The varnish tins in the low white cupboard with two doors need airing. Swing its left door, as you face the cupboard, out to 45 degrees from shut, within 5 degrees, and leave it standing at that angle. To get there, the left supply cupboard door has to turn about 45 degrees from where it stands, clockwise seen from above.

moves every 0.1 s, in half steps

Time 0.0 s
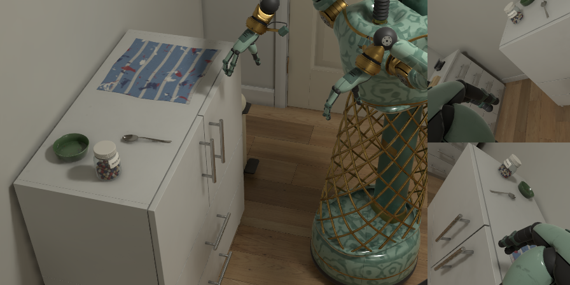C540 R511795681500600500412500453080t513490603i518589604m503590605e549740745 L571774602500600500589500547081t513510603i518411604m503411605e638760604

R501500504 L501500504t500499500i500501500m500501500
L490510509503498503500t500491501i500509501m500509500
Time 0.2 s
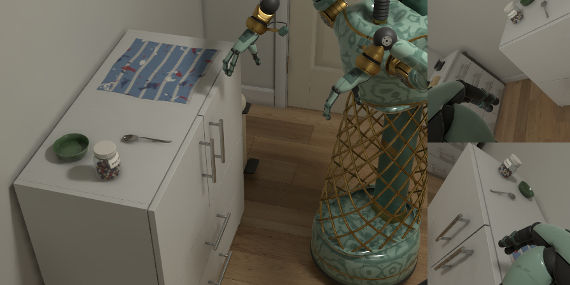C540 R511795681500600500412500453080t513490603i518589604m503590605e549740745 L571775603500600500588500547081t513509604i518412605m503411605e638760604

L473524515509492510500t500488501i500513501m500512500
L456540522515488517500t500486500i500513500m500512500
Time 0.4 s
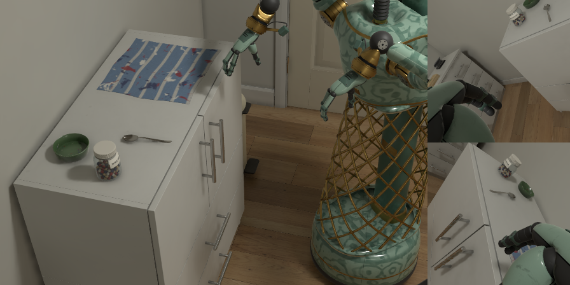C540 R511795681500600500412500453080t513490603i518589604m503590605e549740745 L567778605495600505587502550067t513501605i518422605m504420605e638760604

L443552527520484522500t500488500i500512500m500512500
L438556531523484523500t500487500i500512500m500512500
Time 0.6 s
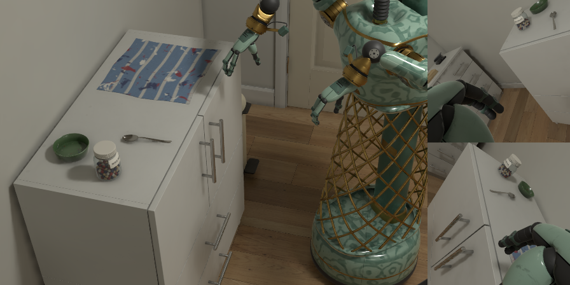C540 R511795681500600500412500453080t513490603i518589604m503590605e549740745 L560784608487598512583505556052t513493604i518429605m504427605e637762603

L434560532523484525500t500493500i500505500m500511500
L432560532523482525500t500494500i500505500m500505500
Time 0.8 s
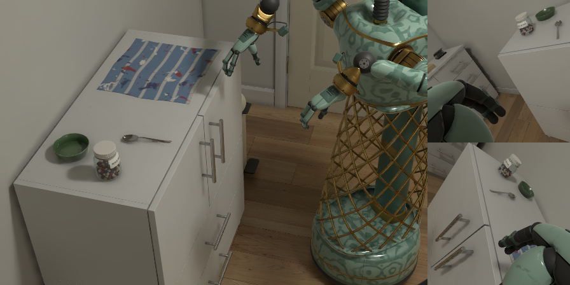C540 R511795681500600500412500453080t513490603i518589604m503590605e549740745 L552791611477595519579507561041t513488604i518434605m504434605e634763602

L432562534523482525500t500496500m500501500
L431564535523482525500t501484497i500512498m500504499
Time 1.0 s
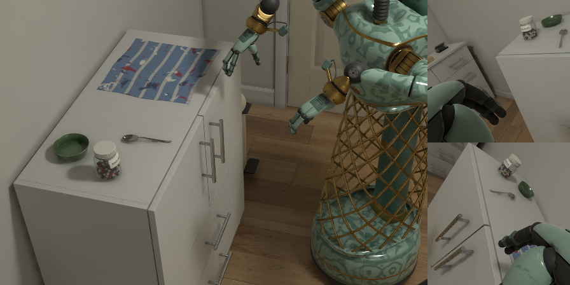C540 R511795681500600500412500453080t513490603i518589604m503590605e549740745 L544798615467591526574508567037t513485604i518436605m504434605e630764601

L429564535523484525500t500495499i500504499m500503499
L427566538521484525500t500503500i500498500m500501500
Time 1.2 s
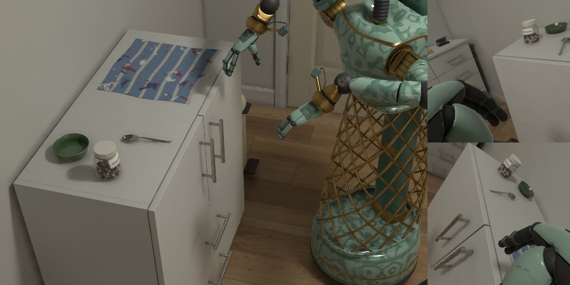C540 R511795681500600500412500453080t513490603i518589604m503590605e549740745 L536805619458585531569508572027t513479603i518441604m504437605e624765601

L427566538521484525500i500494501
L425566538521484524500e417550505
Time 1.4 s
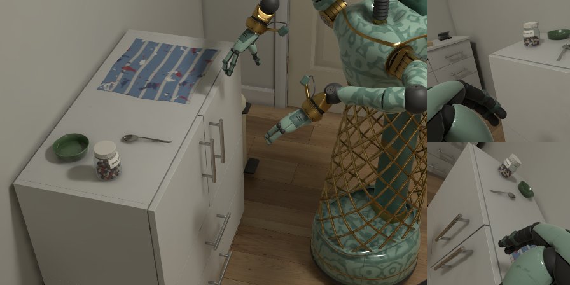C540 R511795681500600500412500453080t513490603i518589604m503590605e549740745 L527812623449578535564508577035t513484604i518437605m504436605e616768601

L425566538521484524500e416564512
L425566538521484524500e422572518
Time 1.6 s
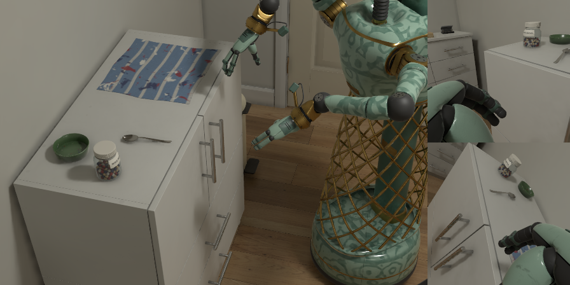C540 R511795681500600500412500453080t513490603i518589604m503590605e549740745 L519819627440571538558506581036t513485604i518436605m504436605e607775602

L425564538520484522500
L427562538518486520500
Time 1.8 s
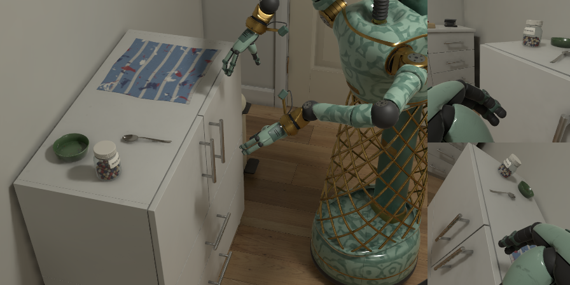C540 R511795681500600500412500453080t513490603i518589604m503590605e549740745 L510826631433564539553504584036t513485604i518436605m504436605e599782605

L427560538515488519500
L432554534515488517500
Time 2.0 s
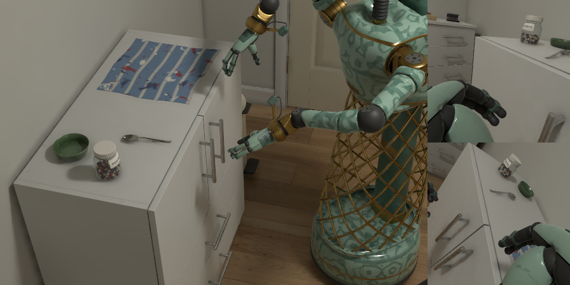C540 R511795681500600500412500453080t513490603i518589604m503590605e549740745 L502832635428557540550502587036t513485604i518436605m504436605e592790611

L444546529512490513500
L457534524506494509500
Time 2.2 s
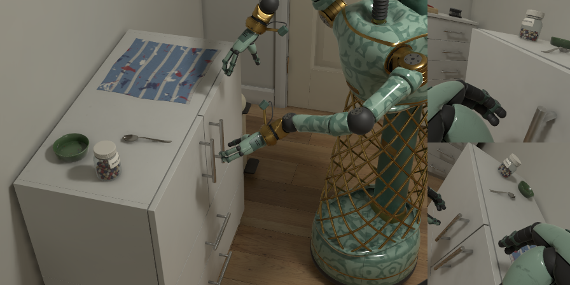C540 R511795682500600500412500453080t513490603i518589604m503590605e549740745 L496837638425552540547500588036t513485604i518436605m504436605e587796617

L467522517503496505500
L482512511503496503500
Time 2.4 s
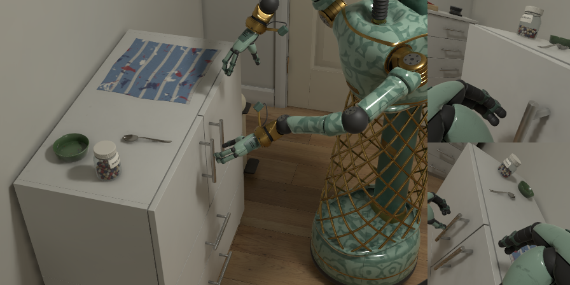C540 R511795682500600500412500453080t513490603i518589604m503590605e549740745 L492839640423551540546500589036t513485604i518436605m504436605e584799621

hold
L502500499
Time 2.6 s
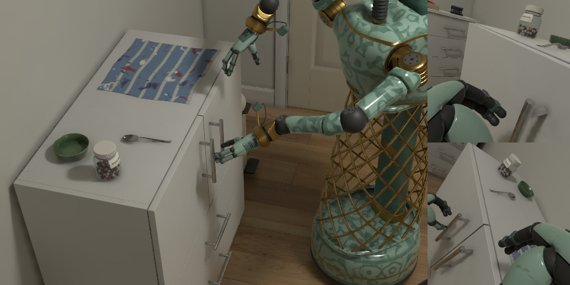C540 R511795682500600500412500453080t513490603i518589604m503590605e549740745 L492839640423550539545500589036t513485604i518436605m504436605e583800622

hold
Lt500499500i500501500m500501500
L499502502t500495500i500505500m500505500
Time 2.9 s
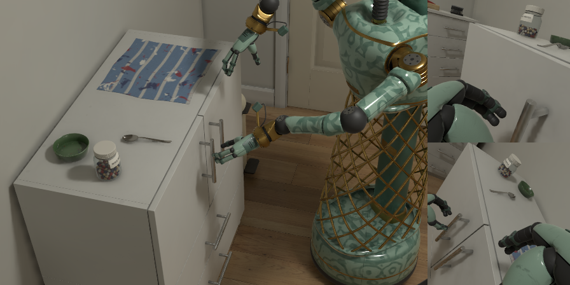C540 R511795682500600500412500453080t513490603i518589604m503590605e549740745 L492839640423550539545500589035t513485604i518436605m504437605e583800622

L489508507
L482512511i500505500m500505500
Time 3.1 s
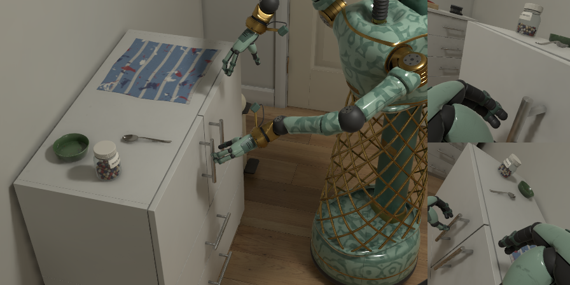C540 R511795682500600500412500453080t513490603i518589604m503590605e549740745 L490840641423550539545500589028t513481604i518440605m504441605e582800624

L478514512t500497500i500505500m500505500
L480514511i500505500m500505500
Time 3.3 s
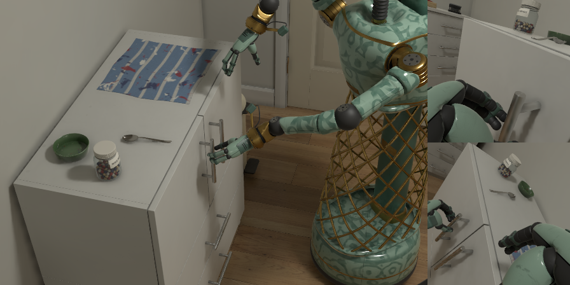C540 R511795682500600500412500453080t513490603i518589604m503590605e549740745 L487842643423550539545500589024t513480604i518443605m504444605e580802628

L484512510t500497500i500505500m500505500
L489508507t500497500i500505500m500505500
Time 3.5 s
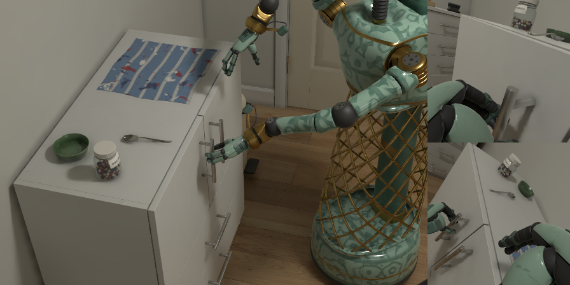C540 R511795682500600500412500453080t513490603i518589604m503590605e549740745 L485844644423550539545500589019t513478604i518446605m504447605e579803632

L495506505t500497500i500505500m500505500
L499502504t500497500i500505500m500505500
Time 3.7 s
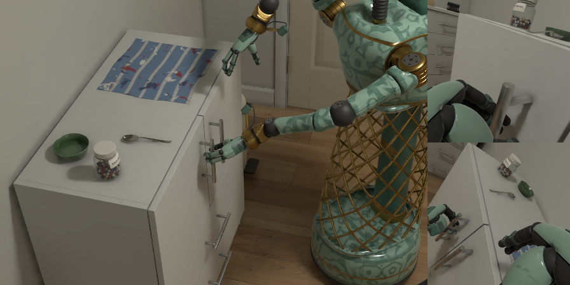C540 R511795682500600500412500453080t513490603i518589604m503590605e549740745 L484844644423550539545500589014t513477604i518449605m504450605e578803634

L501500502t499497500i500505500m500505500
Lt499496500i500505500m500505500
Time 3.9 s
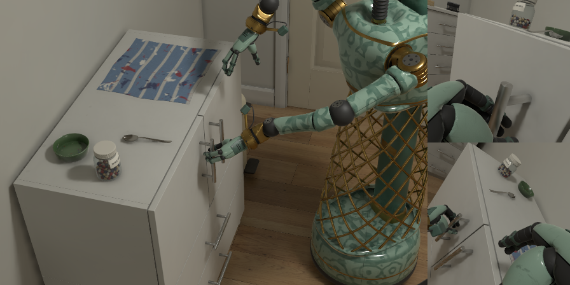C540 R511795682500600500412500453080t513490603i518589604m503590605e549740745 L483844645423550539545500589010t513475604i518452606m504453605e578804635

Lt500496500i500505500m500505500
Lt500496500i500506500m500505500
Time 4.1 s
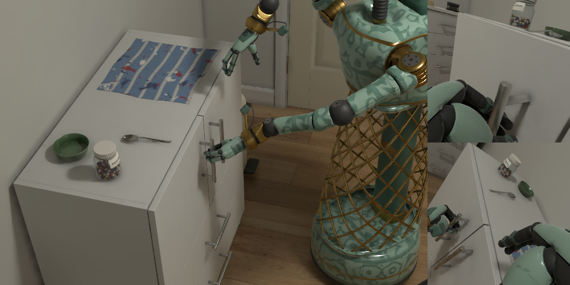C540 R511795682500600500412500453080t513490603i518589604m503590605e549740745 L483844645423550539545500589004t513472604i518455606m504456605e578804635

Lt500496501
Lt500496501i500501500
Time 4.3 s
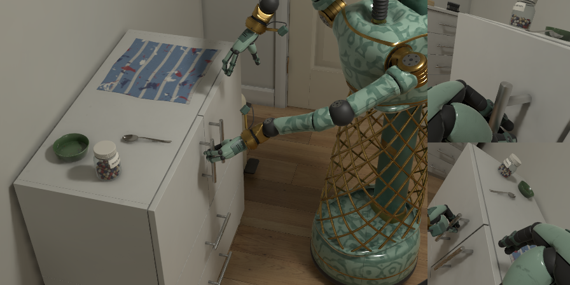C540 R511795682500600500412500453080t513490603i518589604m503590605e549740745 L483844644423550539545500589001t513470605i518456606m504458605e578804635

Lt500495500
L508498500t500493500
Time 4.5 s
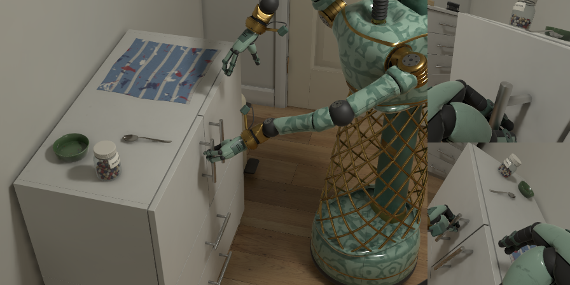C540 R511795682500600500412500453080t513490603i518589604m503590605e549740745 L483844644423550539545500589000t513467605i518455606m504458605e578804635

L515498496500502500500t501490496i499509497m500503498
R504500499 L525500493500504500500t503479489i498518492m500508496
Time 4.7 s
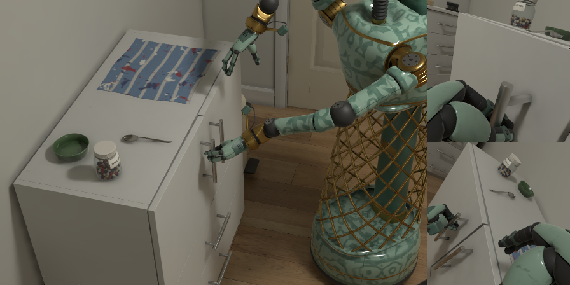C540 R511795682500600500412500453080t513490603i518589604m503590605e549740745 L485844644424550540546500589000t513464604i518455606m503459605e578803634

L538500486501506502500t505470480i497526486m501512493
L550498479499508502500t504471481i497528484m502512493
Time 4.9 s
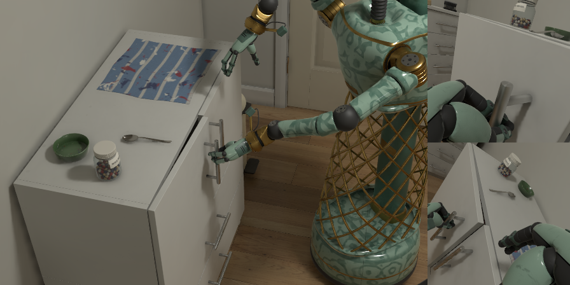C540 R510795682501600500412501453080t513490603i518589604m503590605e549740745 L488845643424550542549500587000t512460602i518457606m503461604e580803629

L565498471500510500500m502511493
R506498500 L573498462500512500500t505474483e551502435
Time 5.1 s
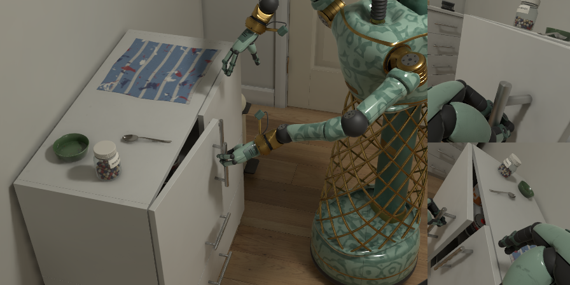C540 R511795682500600500412500453080t513490603i518589604m503590605e550740745 L495845639426550545552500585000t512460602i518458605m503462604e585802622

L577498453500514500500
R502500501 L577498447500516500500i497526484
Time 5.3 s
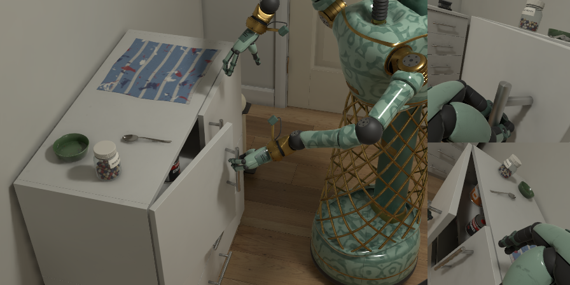C540 R511795681500600500412500453080t513490603i518589604m503590605e550740746 L503844633429550549557500582000t512460602i518458605m504462604e593802614

L574498441500518500500
L571498438498518501500
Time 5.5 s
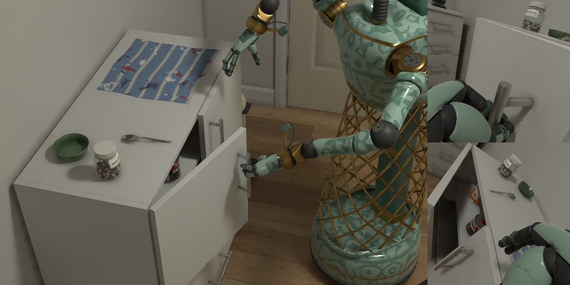C540 R511795681500600500412500453080t513490603i518589604m503590605e549740746 L511844626432550554562500578000t512460602i518459605m504462603e601801607

R502500501 L565498433498516501500i497525485
L559498433500514500500t506474484
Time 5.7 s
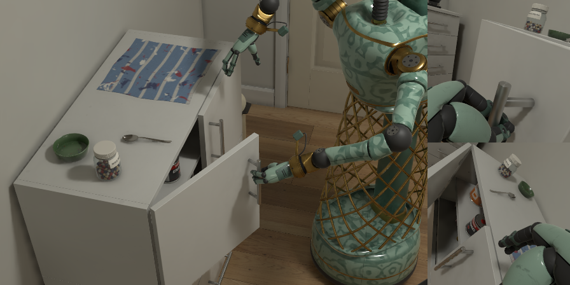C540 R511795681500600500412500453080t513490603i518589604m503590605e549740745 L518844619436550558567500574000t512460602i518459605m504462603e609800603

L551498435500514500500
L542498441500512500500
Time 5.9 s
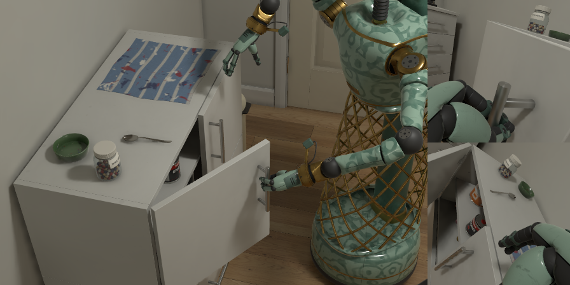C540 R511795681500600500412500453080t513490603i518589604m503590605e549740745 L523844612439550562571500571000t512460602i518459605m504463603e616802601

R501500504 L536500447498510501500
L528500456498510501500
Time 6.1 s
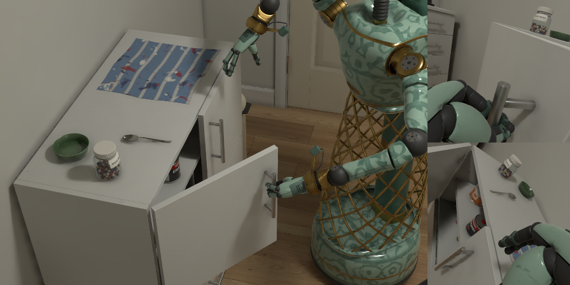C540 R511795681500600500412500453080t513490603i518589604m503590605e549740745 L527844606441550564573500568000t512460602i518459605m504463603e620804601

L523498463500508500500
L517498471500506500500
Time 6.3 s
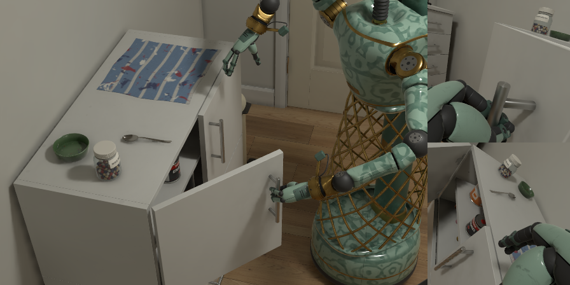C540 R511795681500600500412500453080t513490603i518589604m503590605e549740745 L529844602443550566576500566000t512460602i518459605m504463603e621805602

L513498478498504501500
L509498485498502501500
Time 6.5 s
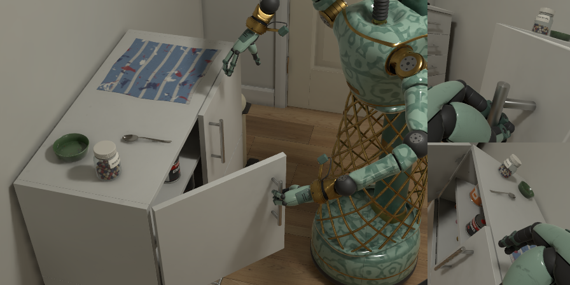C540 R511795681500600500412500453080t513490603i518589604m503590605e549740745 L530844599444550566576500564000t512460602i518459605m504463603e622805602

hold
L502498501
L501498504500500500500t506475485
hold
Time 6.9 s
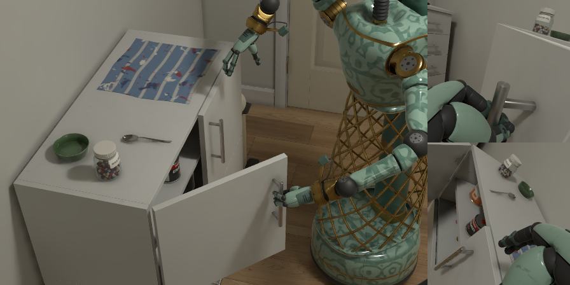C540 R511795681500600500412500453080t513490603i518589604m503590605e549740745 L530844599445550566577500564000t512460602i518459605m504463603e621805602

Lt505481490i497518490m501506496
Lt501494498i499505498m500502499
L501496502t500501500i500499500m500499500
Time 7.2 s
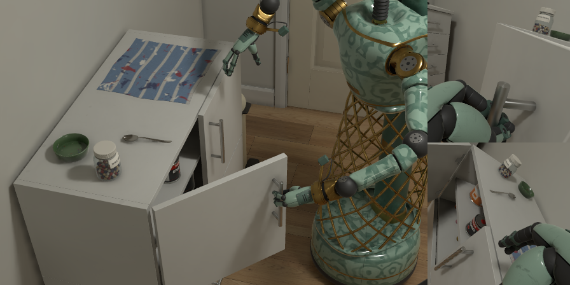C540 R511795681500600500412500453080t513490603i518589604m503590605e549740745 L530844599445550567577500564000t512461602i518459605m503463603e621805602

Lt500502500i500498500m500498500
L502496501t500503500i500498499m500496500
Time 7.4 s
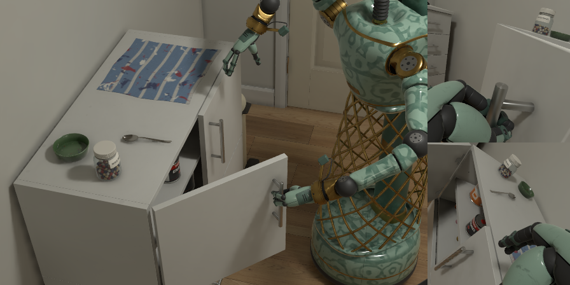C540 R511795681500600500412500453080t513490603i518589604m503590605e549740745 L530844599444550566577500564000t512461602i519456606m503462603e621805602

L502496501t500509501i500493499m500489501
L502496501t500520502i500485500m499480502
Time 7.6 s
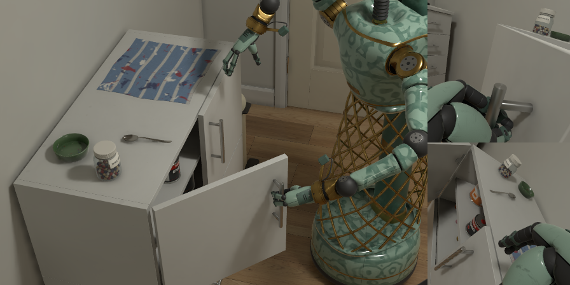C540 R511795681500600500412500453080t513490603i518589604m503590605e549740745 L530844599444550566577500564000t513463602i519454605m503458603e622805602

L504494501t500526502i500479500m500476502
L508492498t500519501i499484500
